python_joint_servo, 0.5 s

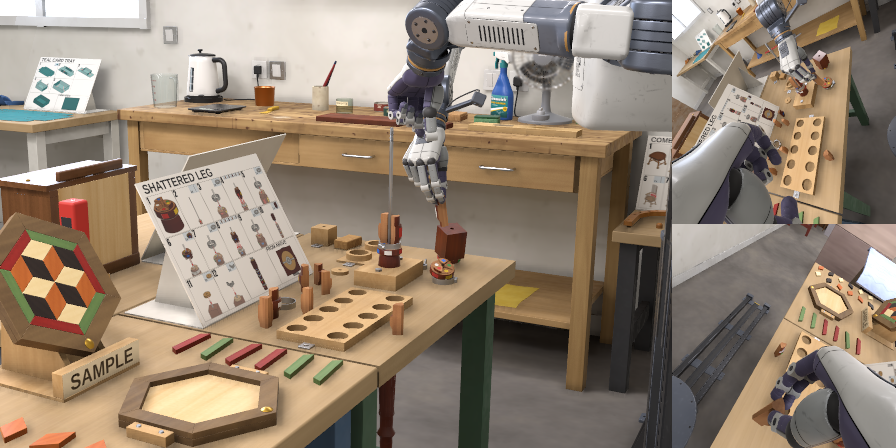R joints 95 37 -122 119 82 -30 15, 384 -37 207, -21 -2 -98, 34 94 -10, 8, tips 16 34 124, 24 59 125, 7 57 126, -11 43 56, -22 42 51. L joints 50 90 -46 117 -61 67 131, 400 332 368, 0 0 -100, -31 95 0, 23, tips 16 -21 107, 17 -73 108, 6 -44 74, -10 -40 66, -21 -39 59. Torso joints 820. Base. Camera 331 1825 587, 14 -96 -23, -99 -14 0
right.servo_j([1.652, 0.640, -2.129, 2.069, 1.427, -0.519, 0.269])
right.gripper.move(0.008)
right.move_thumb(0.016, 0.034, 0.124)
right.move_index(0.024, 0.059, 0.125)
right.move_middle(0.007, 0.057, 0.126)
right.move_ring(-0.011, 0.043, 0.056)
right.move_little(-0.022, 0.042, 0.051)
left.servo_j([0.867, 1.575, -0.805, 2.049, -1.063, 1.174, 2.280])
left.gripper.move(0.023)
left.move_thumb(0.016, -0.021, 0.107)
left.move_index(0.017, -0.073, 0.108)
left.move_middle(0.006, -0.044, 0.074)
left.move_ring(-0.010, -0.040, 0.066)
left.move_little(-0.021, -0.039, 0.059)
torso.move(0.820)
base.move(0.000, 0.000, 0.000)

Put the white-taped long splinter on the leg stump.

right.servo_j([1.513, 0.606, -1.972, 1.771, 1.987, -0.836, -0.778])
right.gripper.move(0.000)
right.move_thumb(0.016, 0.042, 0.122)
right.move_index(0.023, 0.054, 0.123)
right.move_middle(0.006, 0.053, 0.124)
left.servo_j([0.867, 1.577, -0.805, 2.049, -1.061, 1.173, 2.278])
left.move_thumb(0.017, -0.020, 0.106)
left.move_middle(0.007, -0.044, 0.074)
